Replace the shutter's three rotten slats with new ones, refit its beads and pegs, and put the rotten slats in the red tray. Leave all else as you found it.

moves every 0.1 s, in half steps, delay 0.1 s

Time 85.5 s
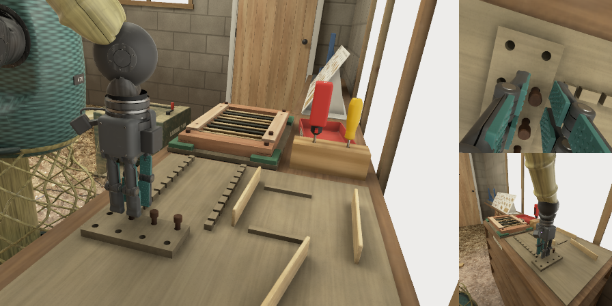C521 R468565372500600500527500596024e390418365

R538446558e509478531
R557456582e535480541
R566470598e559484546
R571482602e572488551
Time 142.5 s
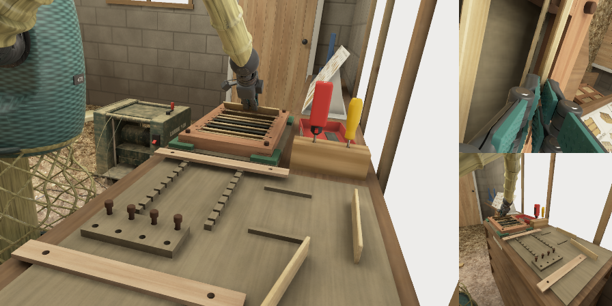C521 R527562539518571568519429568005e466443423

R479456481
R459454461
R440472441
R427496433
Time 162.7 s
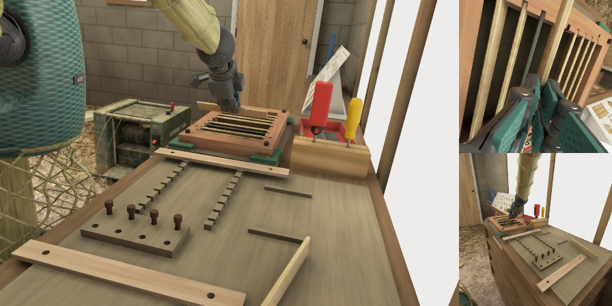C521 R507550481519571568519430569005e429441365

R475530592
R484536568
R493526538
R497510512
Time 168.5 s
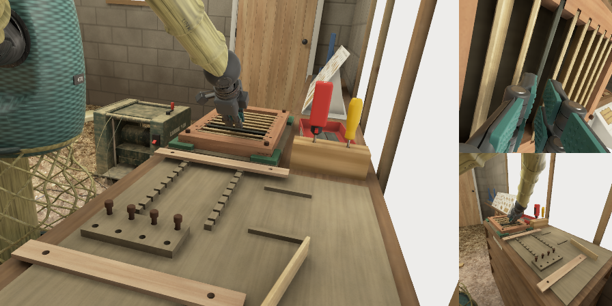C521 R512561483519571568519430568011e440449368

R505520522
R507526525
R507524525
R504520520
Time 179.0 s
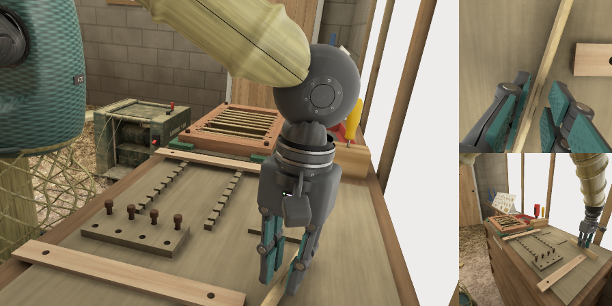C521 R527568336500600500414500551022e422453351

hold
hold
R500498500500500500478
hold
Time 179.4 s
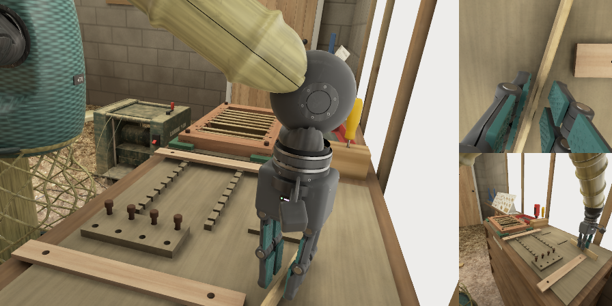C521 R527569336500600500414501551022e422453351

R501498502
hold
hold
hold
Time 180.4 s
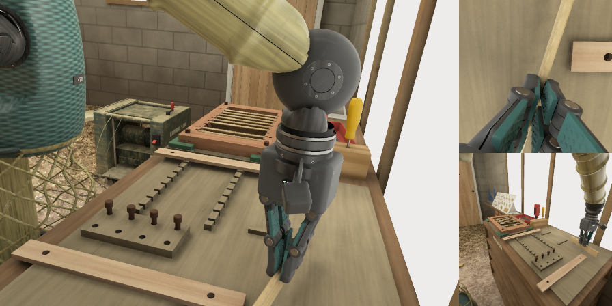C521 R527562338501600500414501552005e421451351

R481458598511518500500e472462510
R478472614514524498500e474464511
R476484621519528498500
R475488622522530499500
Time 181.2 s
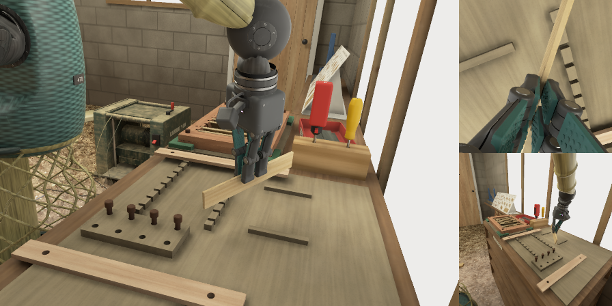C521 R517553385507597522441486580005e412435358

R473494623528536505500
R474494625529536507500
R476494624528534510500
R475494624528534510500
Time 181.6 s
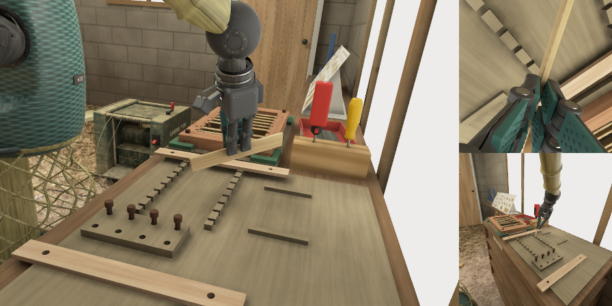C521 R511552412511592538465468588005e410432359

R475494622528534510500
R475492622529532511500
R475494622528528514500
R475496622525526513500
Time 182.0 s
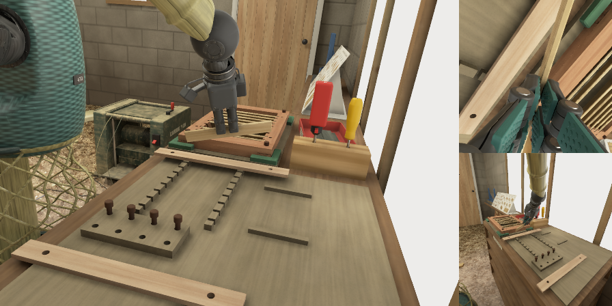C521 R505551438514584552490449585005e412430363

R477498623525526513500
R477500621525524513500
R477506617523520512500
R480514609520516511500
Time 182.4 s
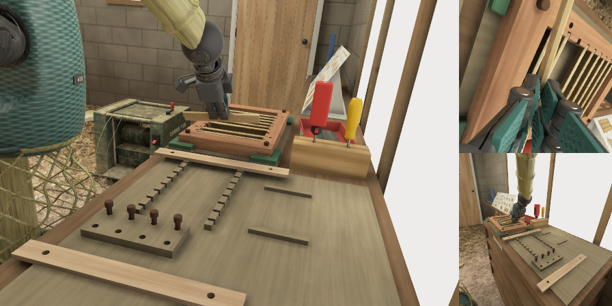C521 R500551464517576563510435575005e418431366

R485526591514510507500
R492532567508506503500
R496522537
R499508513
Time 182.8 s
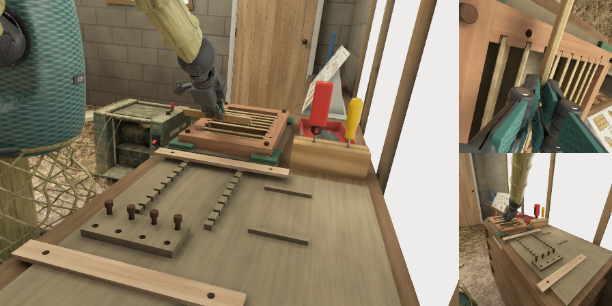C521 R497556481518571568519430569005e430436370

hold
hold
hold
hold
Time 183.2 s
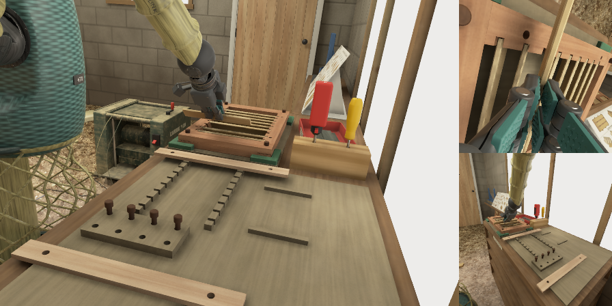C521 R497557482518571568518430569005e431437370

R533506496501498502500
R566514495502496504500
R568522501502496506500
R549522507
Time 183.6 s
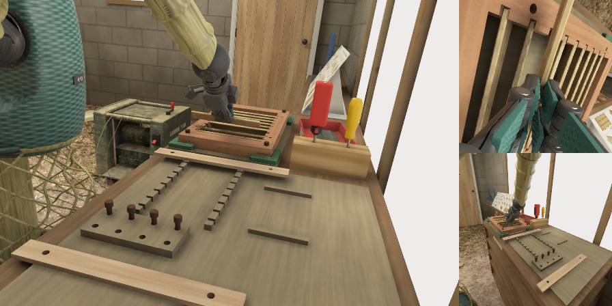C521 R506559481515571569518430569005e435440371

R524516509500500500500
R508510509
R502508510
R501508508
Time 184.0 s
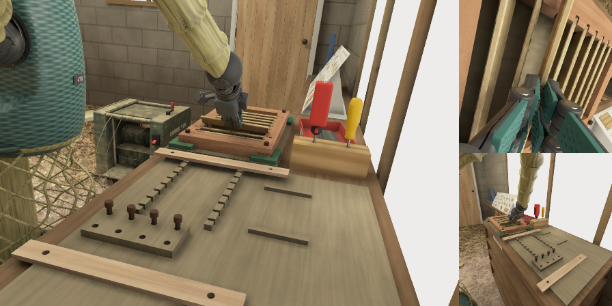C521 R511562483515571569519430568005e441444373

R504504505
R507502501
R505502502499502498500
R502504506498504496500
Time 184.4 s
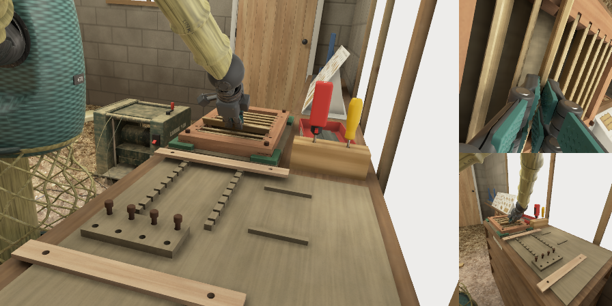C521 R512563484514571569519430568005e443445374

R502506506498506494500
R503506507498506494500
R503508507
R504510509
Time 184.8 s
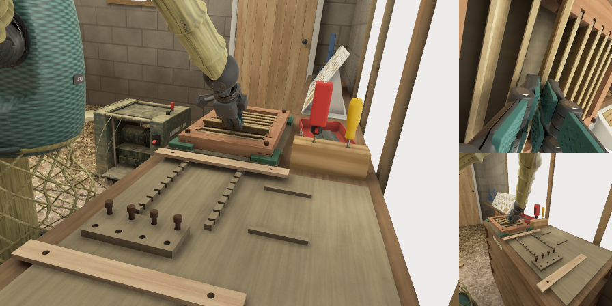C521 R512564486520571567519430569005e443445375

hold
hold
hold
R504510509
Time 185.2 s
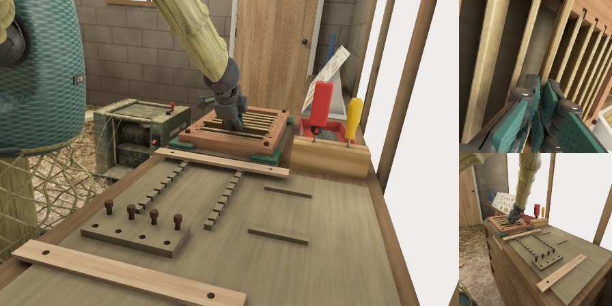C521 R512565486519571567519430569005e444445376

R506520519
R508524523
R507522521
R504512514
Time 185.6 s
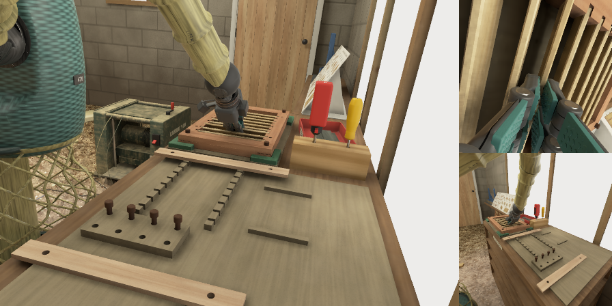C521 R513569490519571567519430569005e448448378

hold
hold
R501502502500500500510
R501502502500500500505
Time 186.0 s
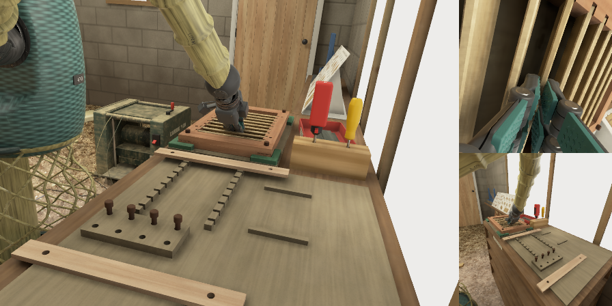C521 R513570491520571567519430569005e449449379

hold
hold
hold
R496488486
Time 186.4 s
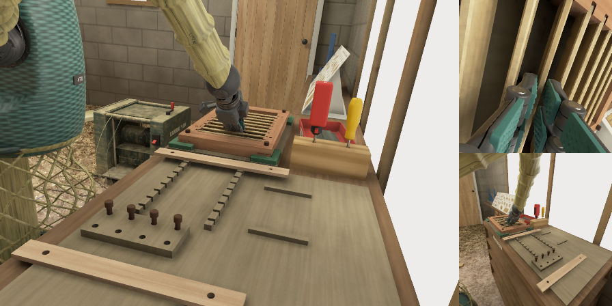C521 R513570491520571567519430569010e450449380

R493474473
R489466465
R487464464500498500540
R485456450496498502540
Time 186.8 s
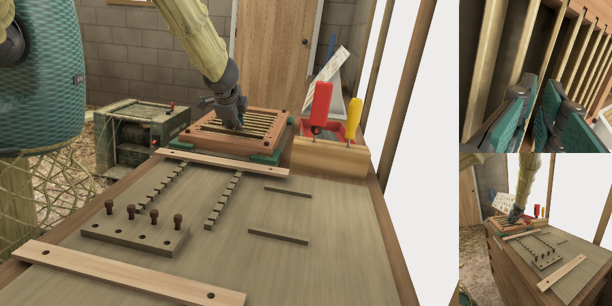C521 R512564486520571567519430569011e445445376

R481448427494500502540
R474454405490500502523
R469470389485500505500e418446481
R469484383483500505500e424450490
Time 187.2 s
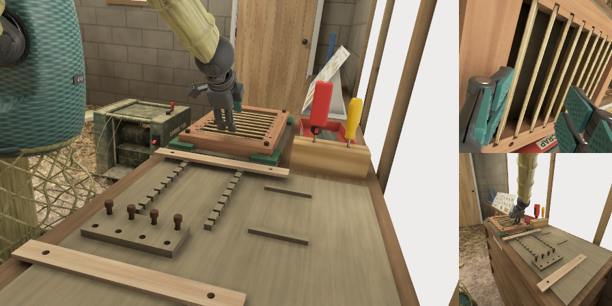C521 R507555468519575564520434572055e430436371

R468492381481500506500e431452497
R468498381479498507500e439454505
R468502381479498507500
R467504379477500508500
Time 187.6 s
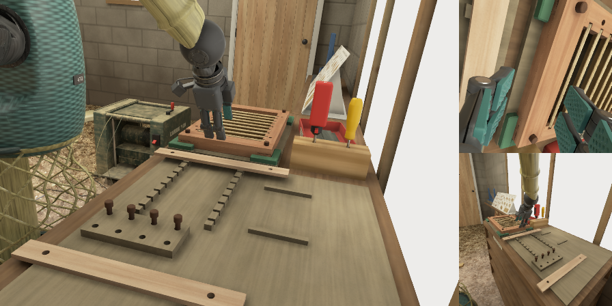C521 R500553442515583553522445580055e414426368

R467502379475500509500
R467502379475500509500
R469502378475500507500
R469502378475500507500
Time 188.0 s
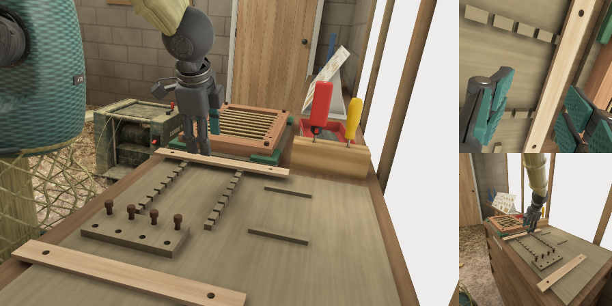C521 R493554416511591539524459588055e404419370

R469502378475500509500
R467502379477498508500
R467504379477498508500e487482516
R468502376476500506500e492486517
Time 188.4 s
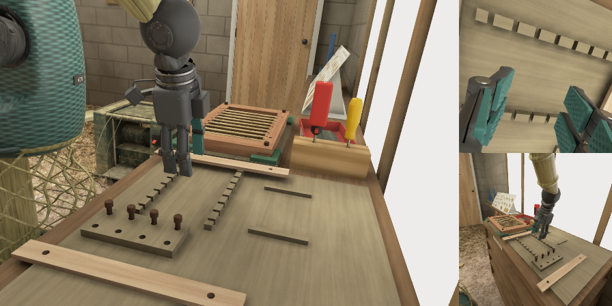C521 R486554389507597524525475593055e398414374

R468502376476500506500e496488515
R467506379479500507500e500494509
R468510381481500506500e506500504
R469518383483500505500e509506496
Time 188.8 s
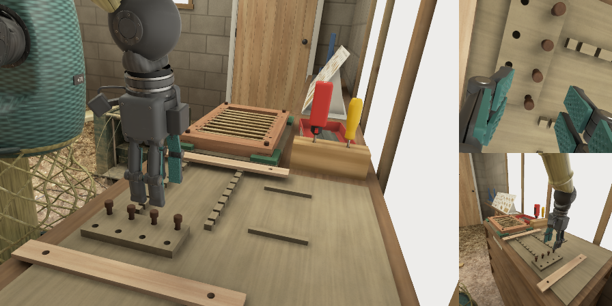C521 R479555363503599510526490596055e396412375

R471526393485500505500e515512489
R477540418488500503500e523520483
R487548445492500501500e527524482
R495532474e520516491
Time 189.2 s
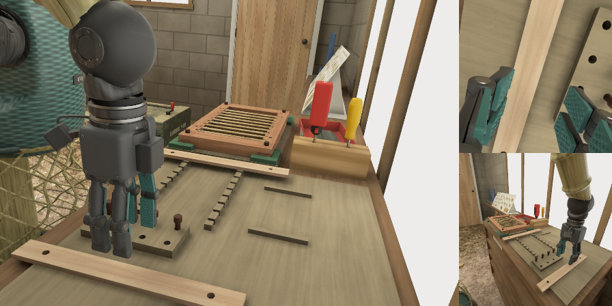C521 R474562343500600502526498597055e398415371

R497510493496500502500e509504500
Re503498503
hold
R500504500500500500493
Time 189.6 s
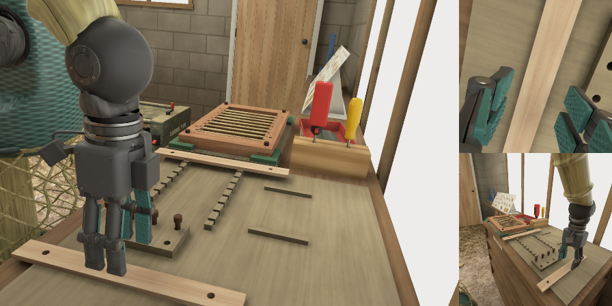C521 R473565341500600500526500597055e400417370

R501520502
R502536504
R501542502
R500536500
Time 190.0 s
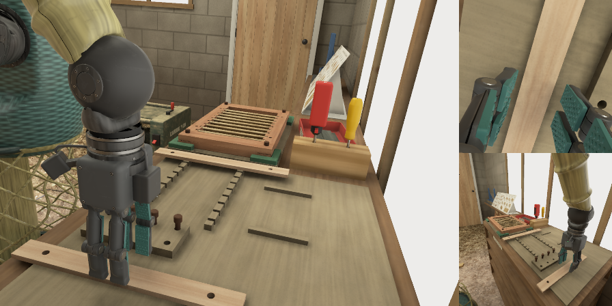C521 R474571341499600500526500597048e403419369

R498518501
R499504503
hold
R501498502499498498480
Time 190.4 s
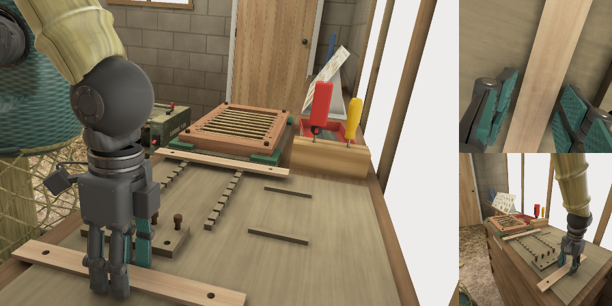C521 R474574341499600500526500597048e406422368

hold
R498498501500500500500
hold
hold
hold
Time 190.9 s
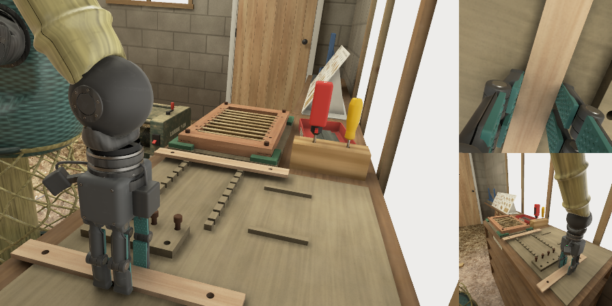C521 R474574341500600500525500597035e405421368

R501482502
R502460504
R507432521500494500500
R514414542500488500500
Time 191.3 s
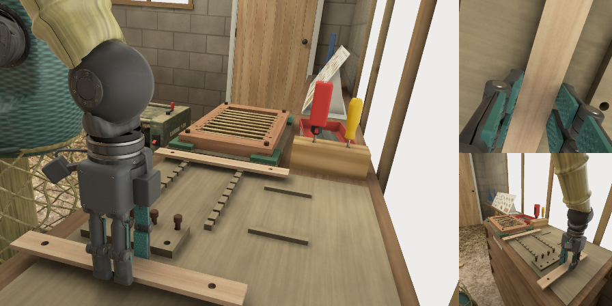C521 R474569341500600500525500597035e403419369

R526422574500482500500
R537440600500478500500e494466546
R541462613501474502500e510476544
R542478617501470502500e521484539
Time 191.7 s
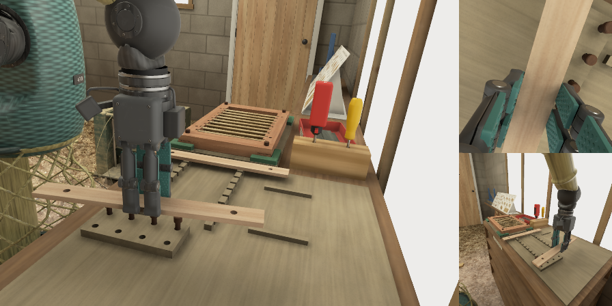C521 R480554358500600499511501599035e399410379

R543488619500468500500e529490536
R544494621502466499500
R545498622502466499500
R546502622502464499500
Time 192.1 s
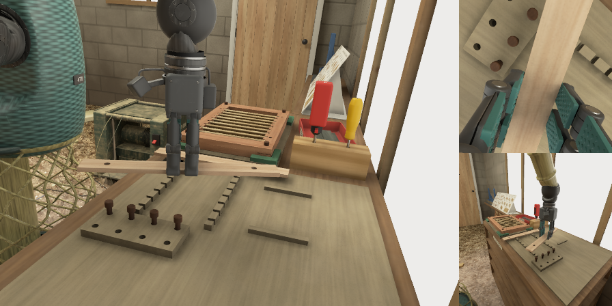C521 R490551387500600499483501599035e407407390

R548502621502462499500
R551502617502462499500
R555502616502462499500
R557500617502462499500e554520524
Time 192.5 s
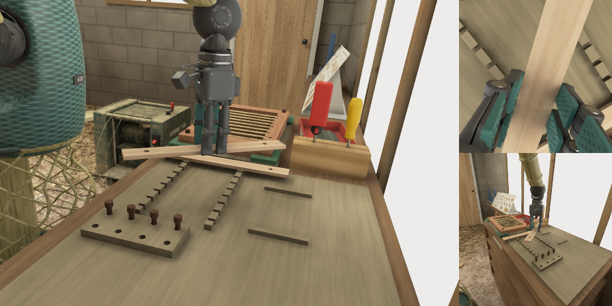C521 R500552410500600499459501591035e416408397

R559500616502462499500e556524524
R562502613502462499500e561526530
R566502611502462499500e563528536
R568502610502462499500
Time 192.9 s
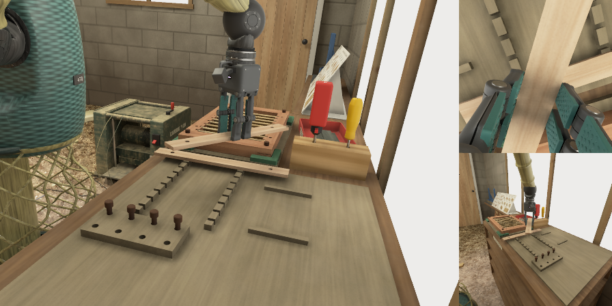C521 R514552437499600498432501573035e432413407

R569502609502464499500
R573502608504464498500
R576502604502466499500
R576502604502468499500
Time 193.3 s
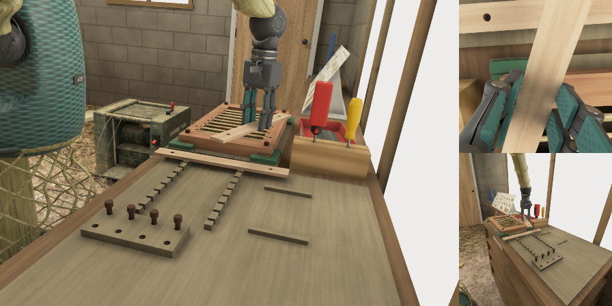C521 R528552458499600499417500555035e442419415

R577504606502470499500
R576506604501472497500
R574508599501474497500
R569512594502478499500e555558552
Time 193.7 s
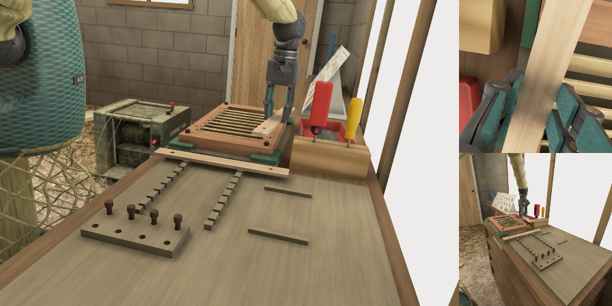C521 R544553481499600499406500535035e456429427

R558520579502486499500e549556548
R545528559501494497500e538546542
R524518531501498497500e521526524
R508506509
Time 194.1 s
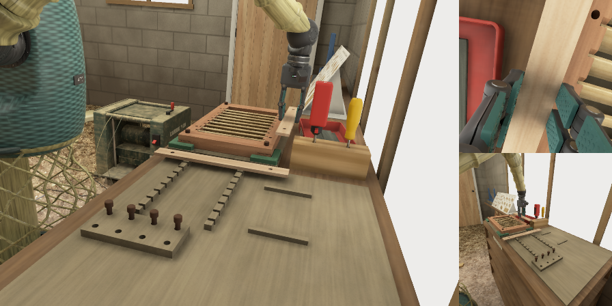C521 R555558496499600499404500527035e467440439

hold
hold
hold
hold
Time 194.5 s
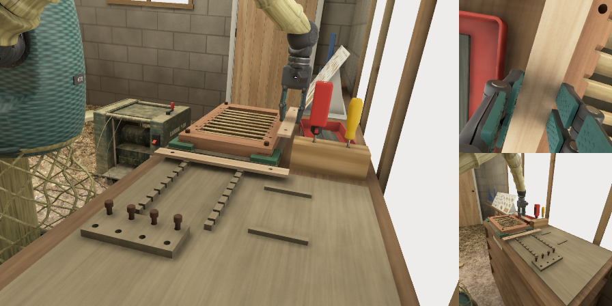C521 R556558497500600499404500527035e468442440

R478504519
R459512535
R458520538
R469526529
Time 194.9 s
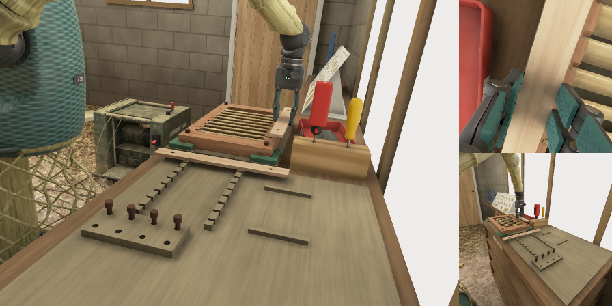C521 R550560501500600499404501527035e466440442

R484526513
R494520502
hold
R500502500
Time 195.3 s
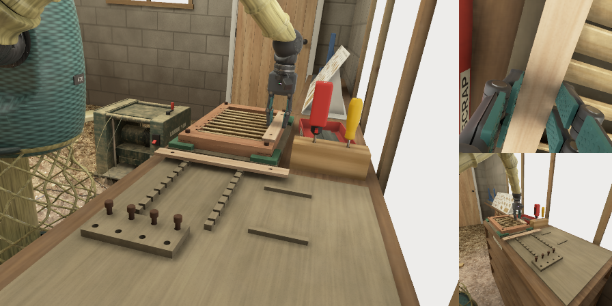C521 R547565504500600499404500527035e467440444

hold
hold
R500500500500500500514
hold
hold
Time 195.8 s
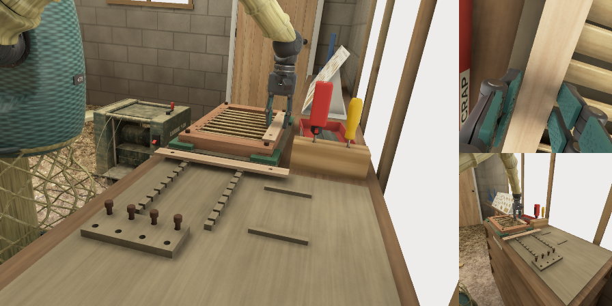C521 R547565504500600499404500527048e467440444

hold
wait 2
R500486500
R497470497500498500505
R483454475500484500500
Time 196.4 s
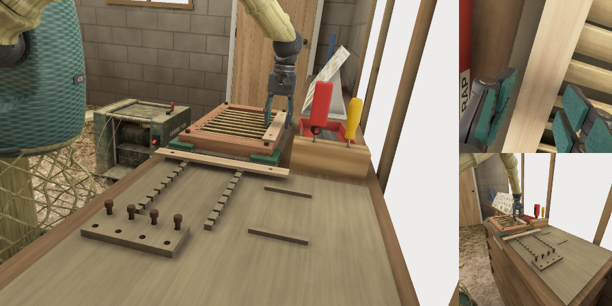C521 R547564504500600499404500527050e467440444

R464450448500468500500
R449464422500452500500
R440486406500440500500e462480383
R435500400501428502500
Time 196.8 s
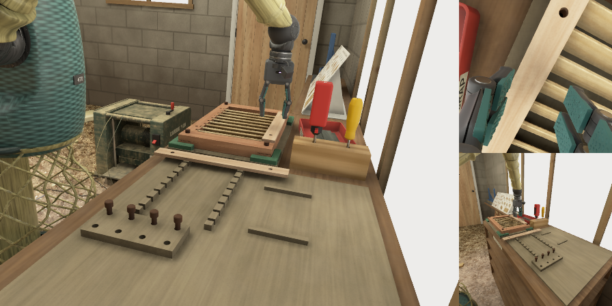C521 R540555494500600499400500505055e460432432

R434504398501422502500
R432506399500420500500
R432506399498420501500
R432506399498420501500
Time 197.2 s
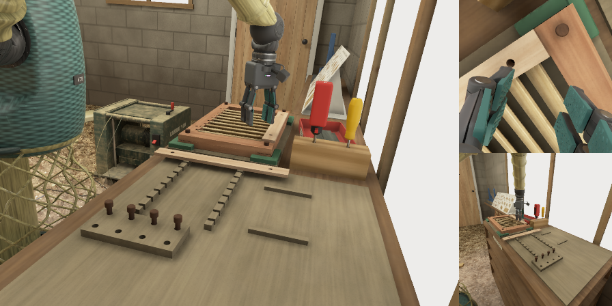C521 R526555472501600500413501450054e451432404

R435508400499424503500e441530375
R435510402499432503500e439534380
R440514408498442501500e439532396
R450524426498458501500e453528422
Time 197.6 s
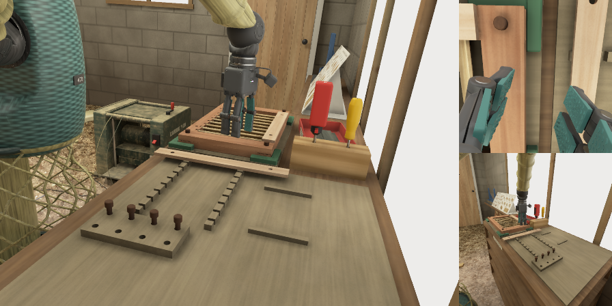C521 R512557450500600500453500412054e438438377

R464532448499474503500
R482524473499488503500
hold
hold
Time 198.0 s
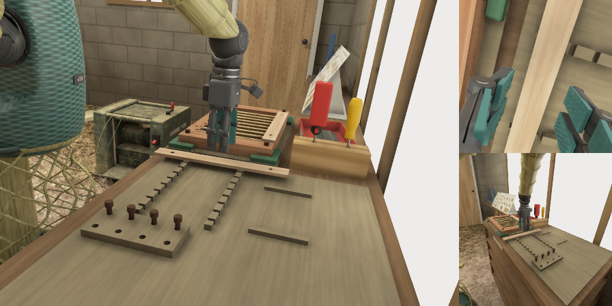C521 R504562438500600500474500403055e431443365

hold
R502520499499500498493
R502540499
R503544501
